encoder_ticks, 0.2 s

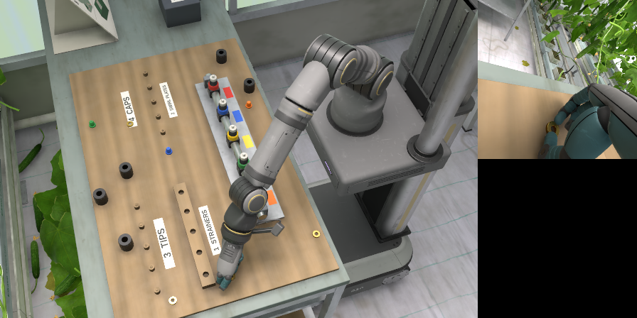R joints -30 39 3 92 26 14 -36, 505 325 7, 1 0 -100, 71 70 1, 7, tips 14 24 91, 15 50 92, 6 36 62. Torso joints 511. Base. Camera 626 767 1135, -17 -54 -82, -95 30 0
1704,2495,2080,3093,2345,2203,1633,7,14,24,91,15,50,92,6,36,62,511,0,0,2048

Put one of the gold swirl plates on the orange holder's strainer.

1700,2485,2074,3092,2343,2214,1638,2,15,27,89,15,47,90,6,36,59,511,0,0,2048
